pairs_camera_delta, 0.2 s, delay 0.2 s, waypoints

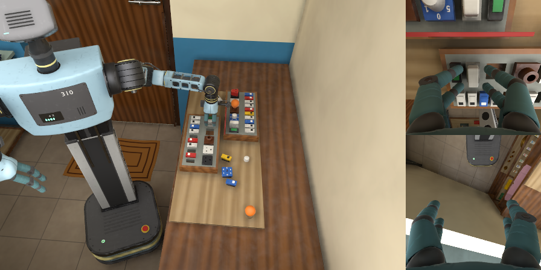R -505 147 803, 0 65 76, 95 -23 20, 112, tips 19 -66 131, 19 66 131, -19 66 131, -19 -66 131. L 38 -73 1444, 0 64 77, -10 76 -64, 35, tips 19 26 131, 19 -25 131, -19 -26 131, -19 25 131. Base. Camera 1132, 0 -65 -76

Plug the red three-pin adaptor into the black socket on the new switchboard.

R: position x=+0 y=+0 z=+0 index index_x=+0 index_y=+0 index_z=+0 | L: position x=-2 y=-31 z=-3 rotation rx=-0.5 ry=-0.4 rz=-0.4 grip=+15 thumb thumb_x=+0 thumb_y=+8 thumb_z=+0 index index_x=+0 index_y=-9 index_z=+0 middle middle_x=+0 middle_y=-8 middle_z=+0 ring ring_x=+0 ring_y=+8 ring_z=+0 | base forward=+0 left=+0 turn_left=-0.1
